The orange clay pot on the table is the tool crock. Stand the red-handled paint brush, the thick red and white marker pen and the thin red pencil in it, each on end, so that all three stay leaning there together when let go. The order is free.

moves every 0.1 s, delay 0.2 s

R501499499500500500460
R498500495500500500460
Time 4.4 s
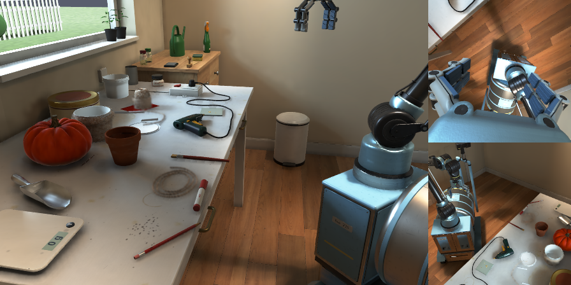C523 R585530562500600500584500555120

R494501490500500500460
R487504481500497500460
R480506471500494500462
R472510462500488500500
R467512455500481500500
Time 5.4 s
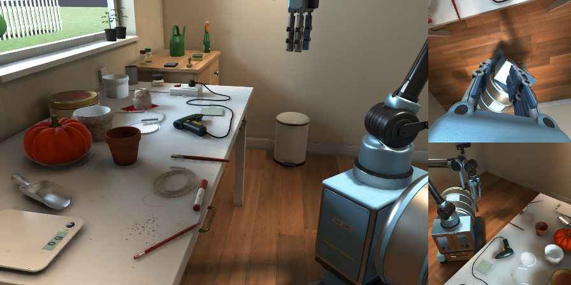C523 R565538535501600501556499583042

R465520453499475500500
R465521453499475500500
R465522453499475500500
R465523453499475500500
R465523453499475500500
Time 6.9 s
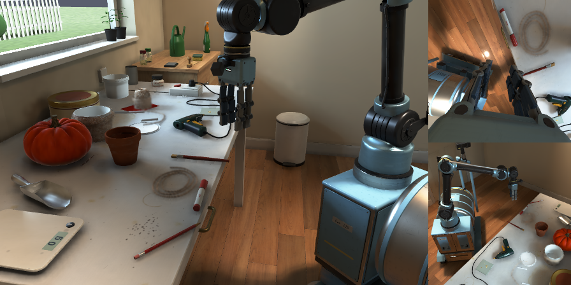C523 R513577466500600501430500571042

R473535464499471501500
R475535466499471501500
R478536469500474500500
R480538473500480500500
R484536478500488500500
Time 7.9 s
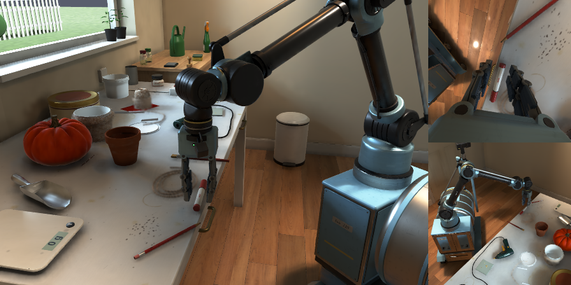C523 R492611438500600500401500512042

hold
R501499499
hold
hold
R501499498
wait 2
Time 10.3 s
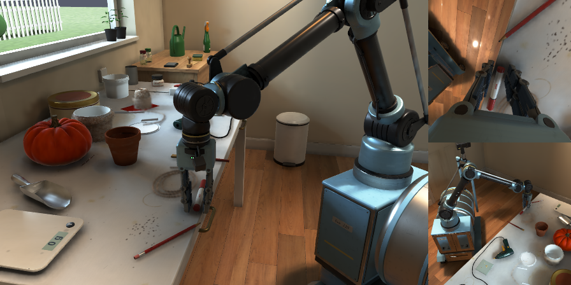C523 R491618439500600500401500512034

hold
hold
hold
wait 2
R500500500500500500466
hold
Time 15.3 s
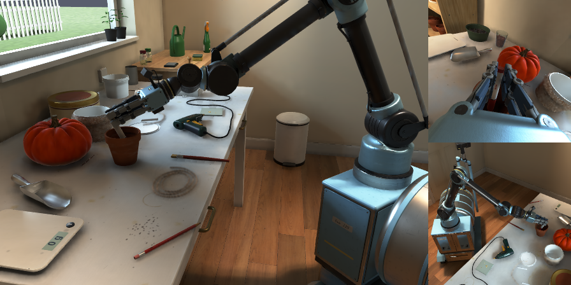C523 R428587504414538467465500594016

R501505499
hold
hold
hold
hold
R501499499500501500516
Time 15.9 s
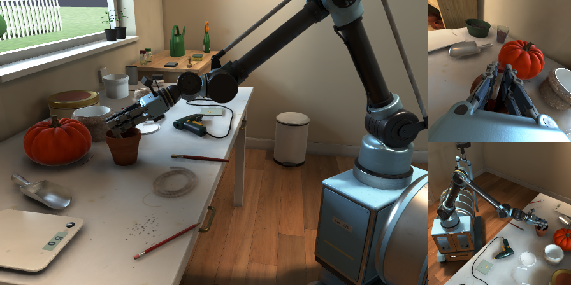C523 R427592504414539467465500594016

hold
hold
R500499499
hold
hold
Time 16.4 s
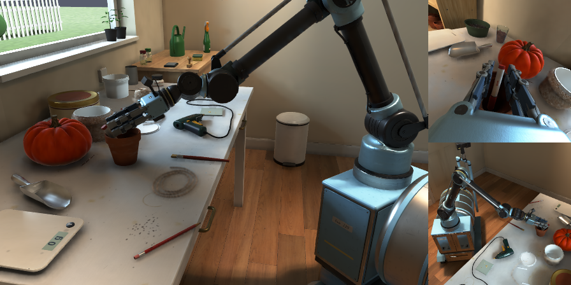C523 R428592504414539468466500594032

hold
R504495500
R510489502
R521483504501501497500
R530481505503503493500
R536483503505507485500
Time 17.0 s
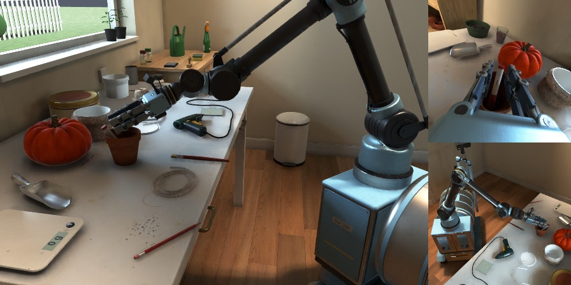C523 R429590505414539468466500594032

R536489502506510479506
R536496502506512475500
R536502503506513474500
R537508502505513474500
R537512502503513473500
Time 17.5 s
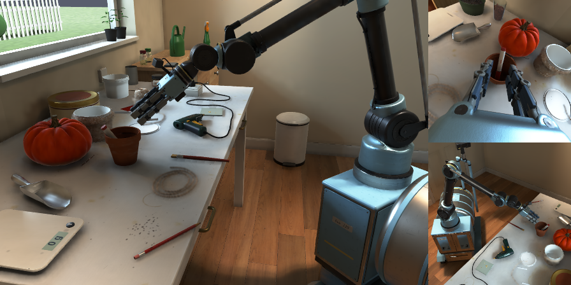C523 R448584508427567485480501598038

R536517502502512473500
R533521502501512473500
R531525502500512473500
R527528502499512473500
R523531501497512474500
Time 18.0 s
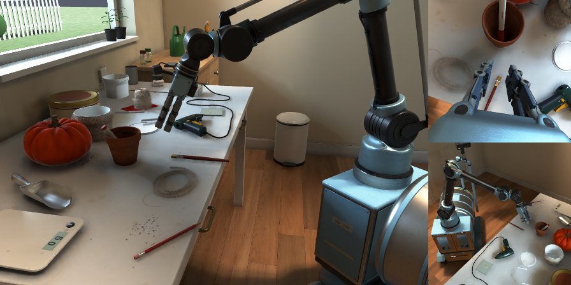C523 R466592510463593501503500600038

R519532501497510477500
R515531501498506484500
R511529500499503492500
R507521499499501497500
R503513499
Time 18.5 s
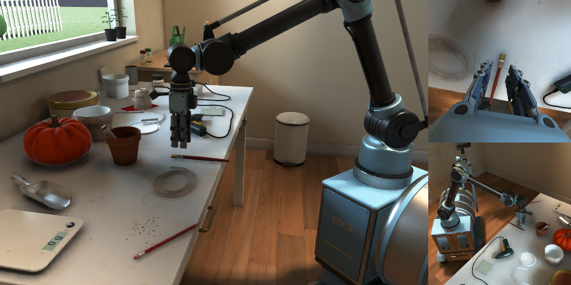C523 R476608511498600501519499598038

R501505499
hold
hold
R500503499
R500507499
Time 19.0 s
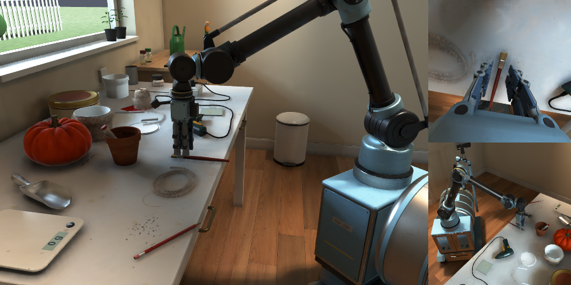C523 R477613511500600500520500598038

R500511500
R501511500500500500491
R501509499
R500506499
hold
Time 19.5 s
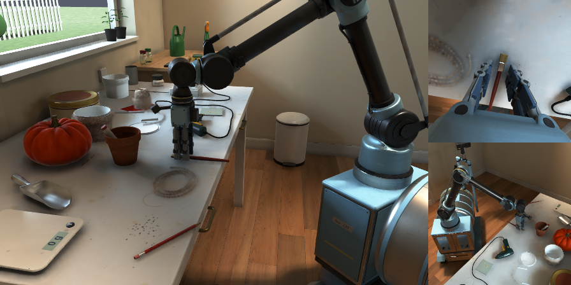C523 R477618511500600500520500598033

hold
hold
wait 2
R501499499500500500471
hold
hold
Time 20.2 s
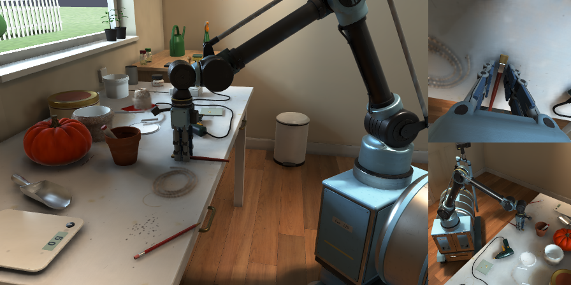C523 R477619511500600500520500598029

hold
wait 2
R500494499
R500486499
R498473499501500502500
R495462499501500505500
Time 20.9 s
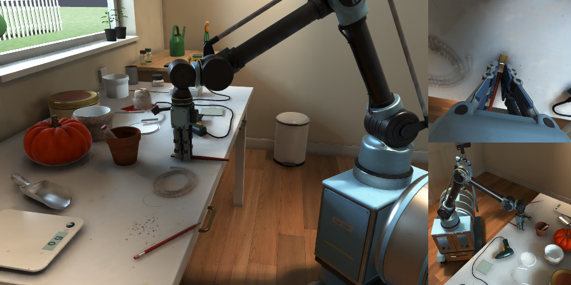C523 R477618511500600500520500598015

R489452499502499511500
R481448499503498516500
R475447498503497520500
R469449498504497522500
R466451499504497523500
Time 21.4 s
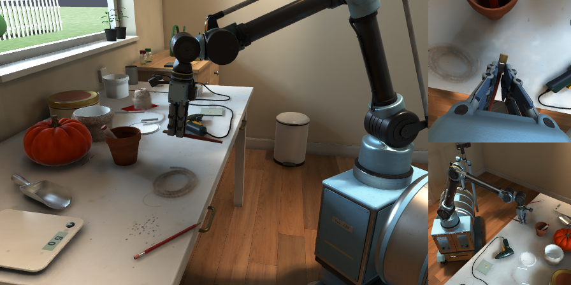C523 R471596511484599503518500598015

R463452499504496525500
R460454500503496526500
R458456499503496528500
R456461499503496529500
R456464499503496529500
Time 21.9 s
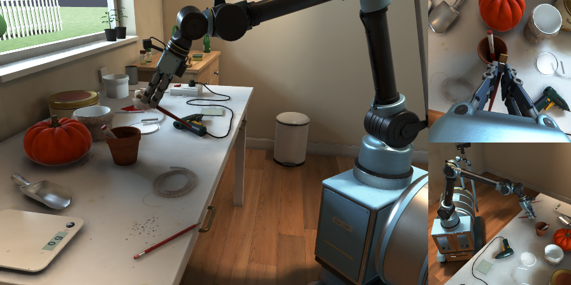C523 R452572511446584506512500599015

R457471500502496528500
R461477500501497526500
R467483499501497522500
R473488499501498517500
R481493500501498511500
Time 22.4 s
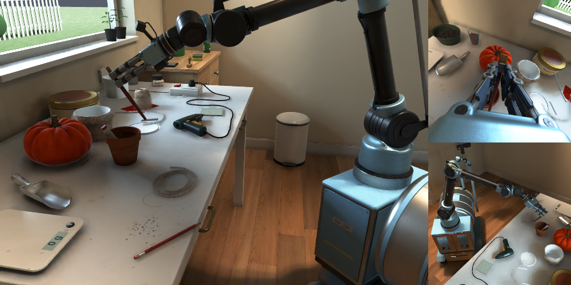C523 R432557511416554504506501600015

R488497499501499506500
R494499499500500503500
hold
hold
hold
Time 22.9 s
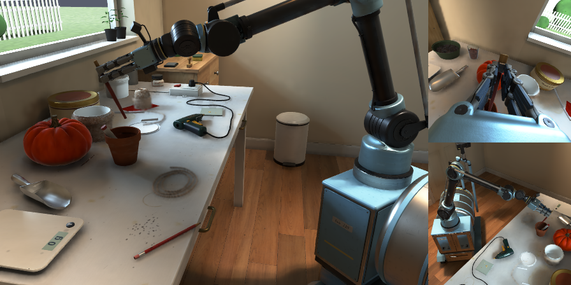C523 R423554511408538503503500600015

R501506498
R501516498
R500532498
R500544499
R500549499
R501546499
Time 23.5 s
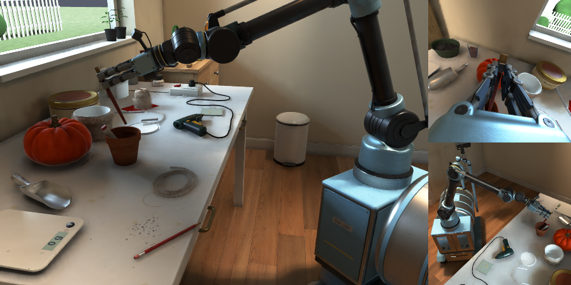C523 R423561511407538503503500600015

R501539498
R501531499
R501520499
R500512499
R500505498
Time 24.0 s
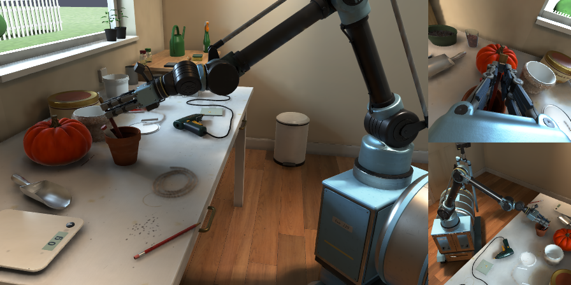C523 R423583511407538503503500600015

hold
hold
hold
R501499499500500500515
hold
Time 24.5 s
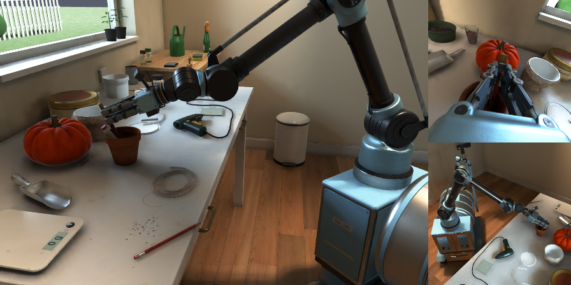C523 R423586511408538503503500600015

hold
hold
hold
hold
R505495495
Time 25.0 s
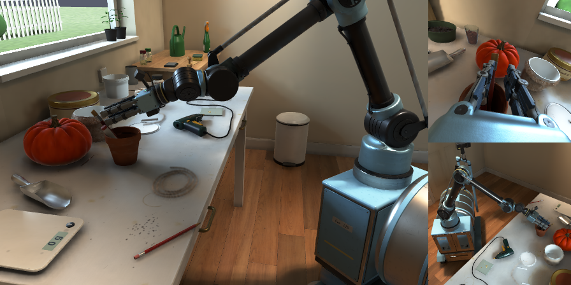C523 R423586511408538503503500600030

R511490490501499499500
R518488478500496495500
R520491468500494491500
R521494462500492487500
R519497460501490485503
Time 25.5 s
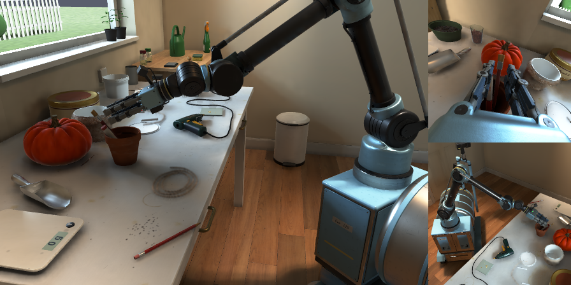C523 R428583506409542500500500600030

R519499458502489484503
R519501453502489484500
R520503449502489484500
R520505447503489485500
R520507447503489485500
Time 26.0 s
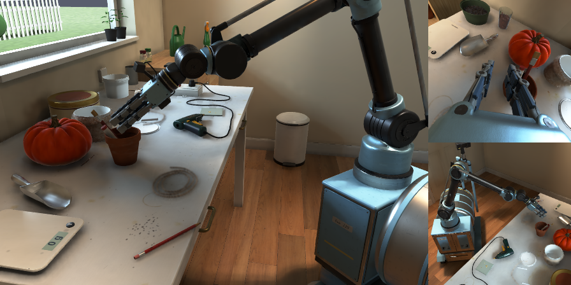C523 R438583484425565487483500599033

R519508447504490485500
R519509447504490486500
R518510446505490486500
R518512447505490486500
R517513447505490487500
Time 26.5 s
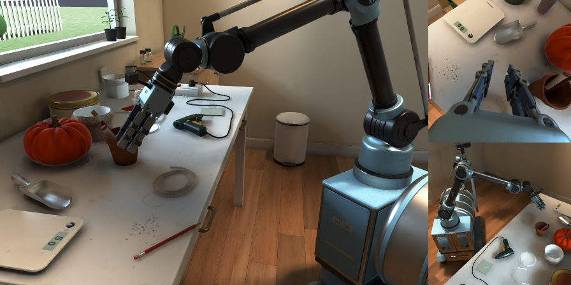C523 R448587458447582481465500594033

R517514448506491487500
R516515448507491487500
R516516448507490487500
R515517449507489487500
R515519451508489486500
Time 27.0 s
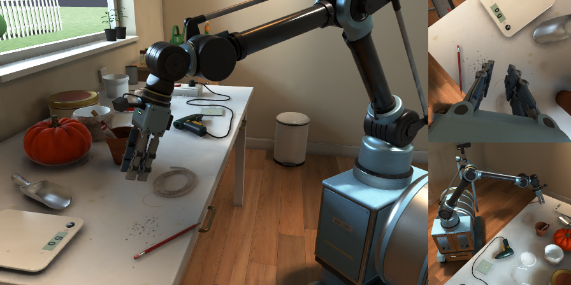C523 R456593434468593483452499588033

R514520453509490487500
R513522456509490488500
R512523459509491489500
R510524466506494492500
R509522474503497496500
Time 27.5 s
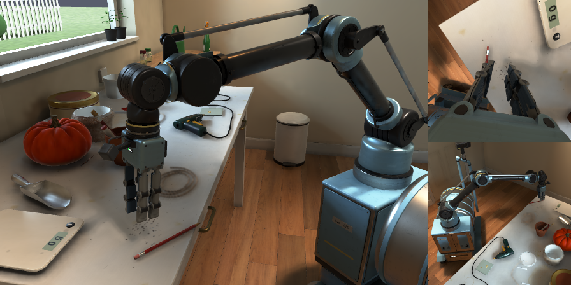C523 R464604407495600496435500576033

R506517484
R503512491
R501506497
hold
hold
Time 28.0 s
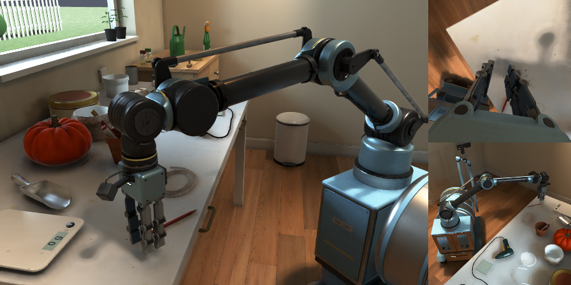C523 R467613398500600500432500573033

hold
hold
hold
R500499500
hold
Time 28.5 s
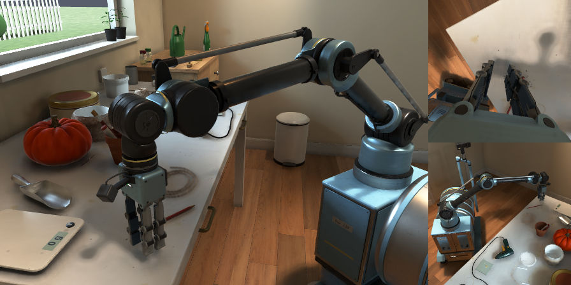C523 R467613398500600500432500573033

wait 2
R499499505
R497499513
R494500525
R492500533
R491500534
R493499529
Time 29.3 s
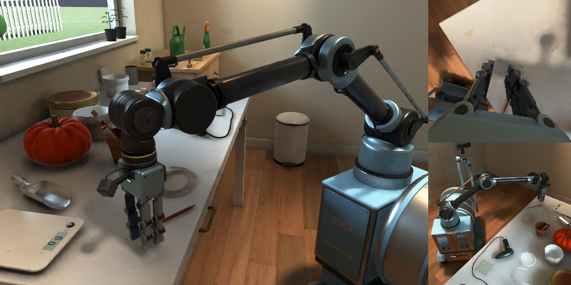C523 R466613403500600500432500573033

R495499520
R497498512
R499499505
hold
R501500499
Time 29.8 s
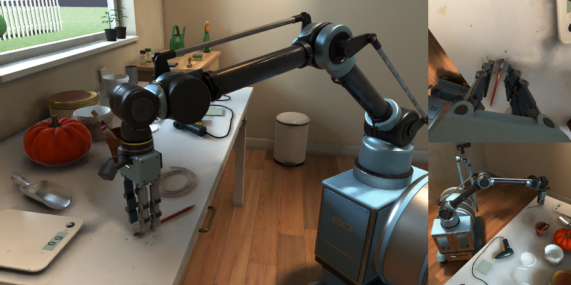C523 R462613416500600499432501573033

hold
hold
hold
R500503499
R500507498
R500511498
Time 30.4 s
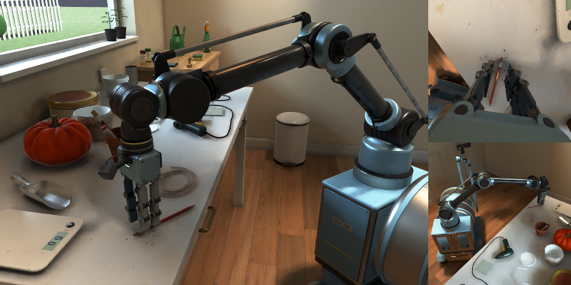C523 R462613417500600500432500573033

R501512498500499500488
R501510498
R501506498
hold
hold
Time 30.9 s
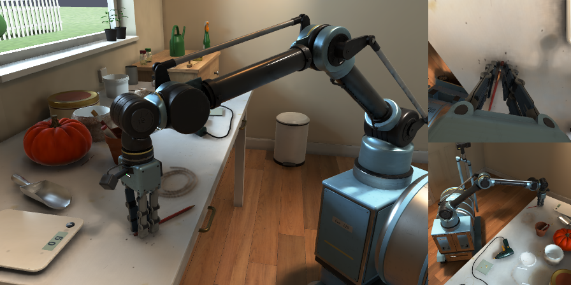C523 R462618416500600500431500573021

R500500500500500500479
hold
hold
hold
hold
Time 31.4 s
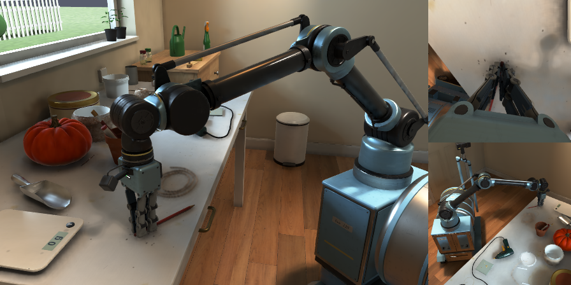C523 R462619416500600500431501573007

hold
R501492499
R501483500500500501500
R499469505498500503500
R496458511496501505500
R492452520493501508500
R490454527491500510500
R488457534489500512500
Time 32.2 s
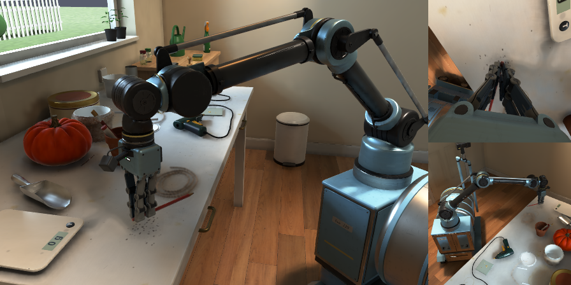C523 R461607419497600497432500573007

R486460537488500513500
R485462538488500513500
R484464540489500513500
R484466541489501513500
R484467542488501514500
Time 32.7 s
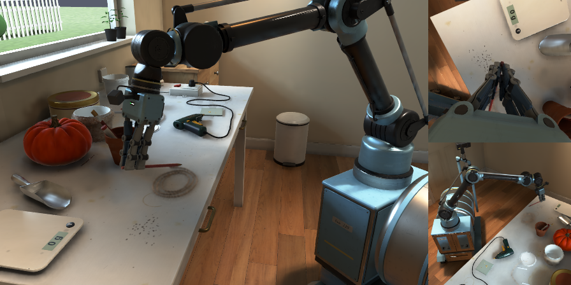C523 R455588433480596480432500573007

R483468543488501514500
R482470545488500514500
R481473545487500514500
R481474546487501515500
R481476546487501515500
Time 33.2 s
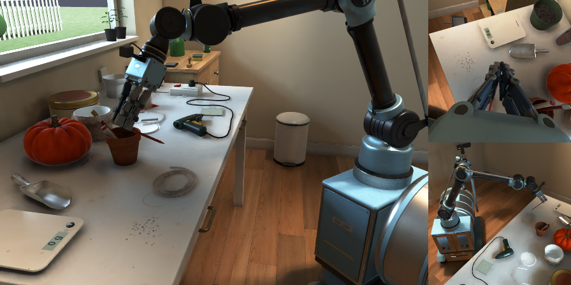C523 R445570457457581460432500573007

R481479545487501515500
R481483545487501515500
R482485543488500514500
R484488537490500512500
R486492530492500509500
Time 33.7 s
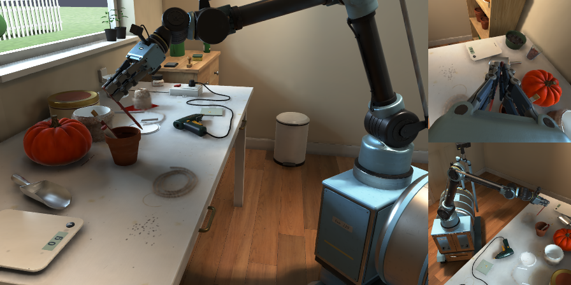C523 R436559479440558445432500574007

R491496520495501506500
R494498513497501503500
R498498504
R499499501
hold
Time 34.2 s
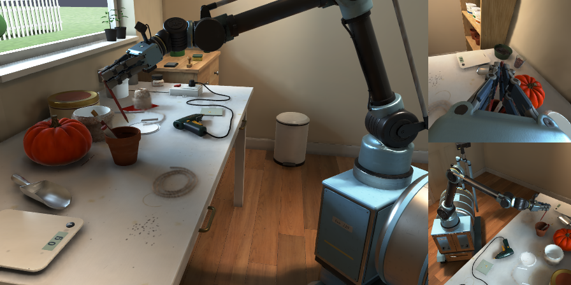C523 R429555495432539438433500574007

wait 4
R501499498
hold
hold
hold
R500507499
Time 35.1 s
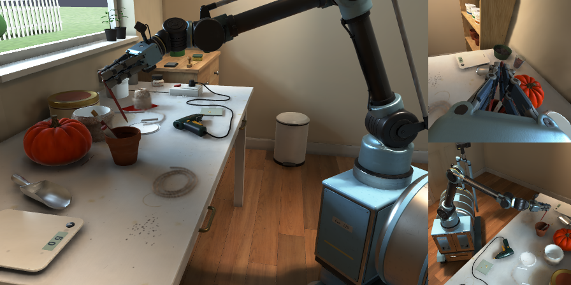C523 R429555496432539438433500574007

R500517499
R500532499
R500543499
R500548499
R500546499
R501539499501499500500
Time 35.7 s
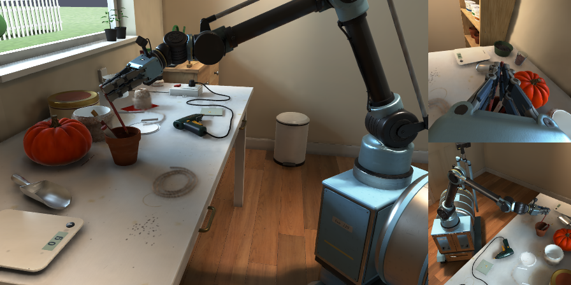C523 R429567496431538438433500574007

R500531499
R501520500
R500512500
hold
R500501499
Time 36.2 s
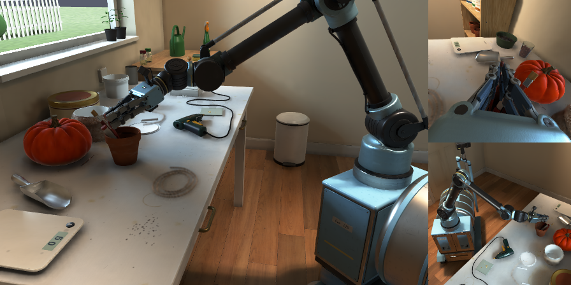C523 R429585496432538437432500574007

hold
hold
R501498499500500500515
hold
hold
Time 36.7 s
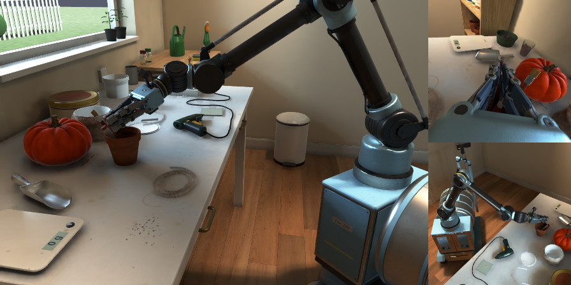C523 R429587496432538437432500574007

hold
hold
R503495501
R506488504
R511477509
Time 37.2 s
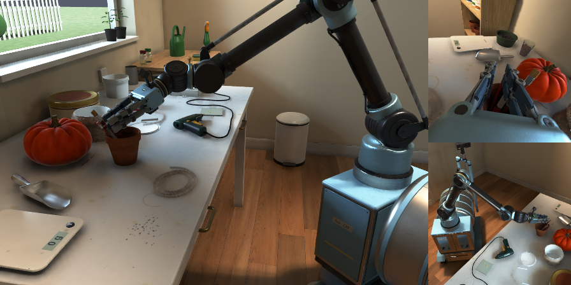C523 R429586496432538437432500574022

R515468512500500500540
R517463514500500500540
R517460513500500500540
R516459513500500500540
R516459512500500500540
